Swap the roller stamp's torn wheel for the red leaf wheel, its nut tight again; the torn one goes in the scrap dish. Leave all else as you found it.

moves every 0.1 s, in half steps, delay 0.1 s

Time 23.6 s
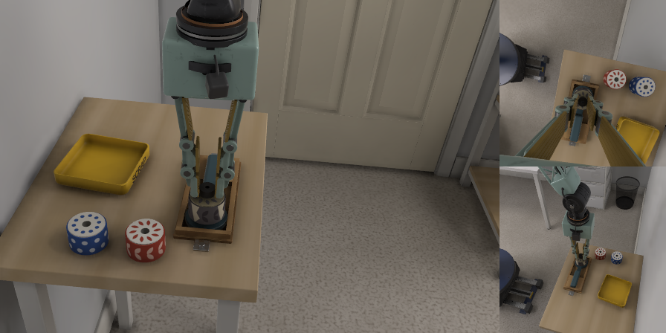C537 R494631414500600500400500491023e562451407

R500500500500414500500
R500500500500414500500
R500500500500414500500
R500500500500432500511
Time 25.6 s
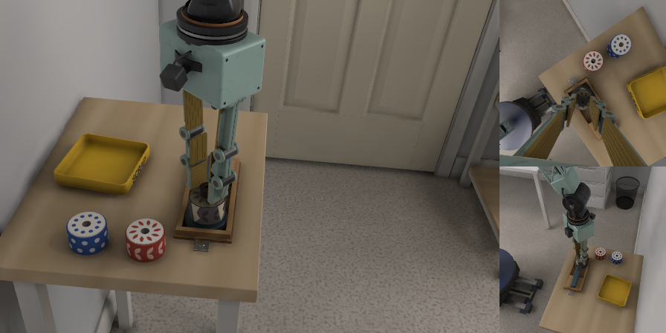C537 R494631414500600500433500575035e562451407

R500500500500586500500
R500500500500586500500
R500500500500586500500
R500500500500584500500
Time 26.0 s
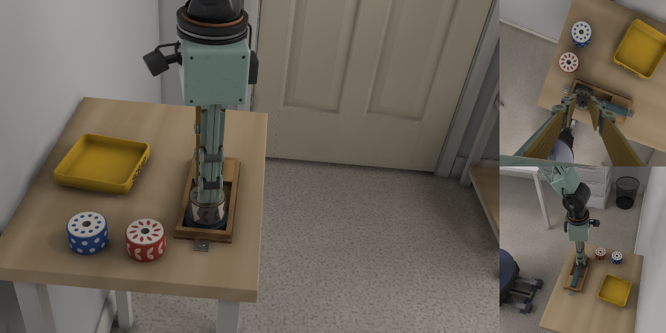C537 R494631414500600500490500600035e562451407

R500500500500584500500
R500500500500586500500
R500500500500586500500
R500500500500586500500
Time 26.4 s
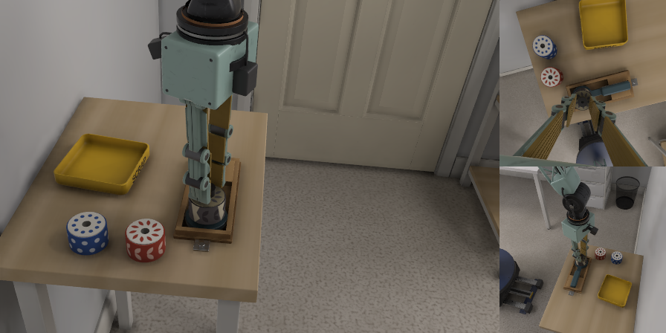C537 R494631414500600500550500586035e562451407

R500500500500586500500
R500500500500586500500
R500500500500584500500
R500500500500584500500
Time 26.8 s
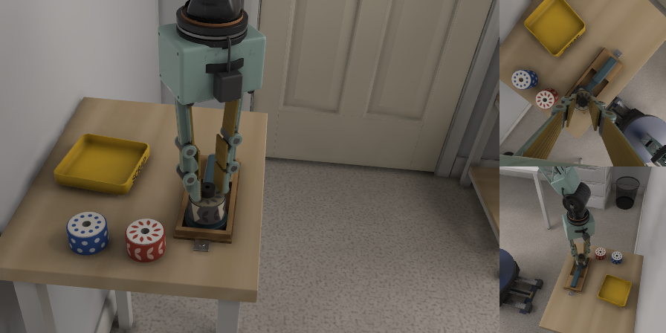C537 R494631414500600500591500541035e562451407

R500500500500586500500
R500500500500586500500
R500500500500586500500
R500500500500586500500
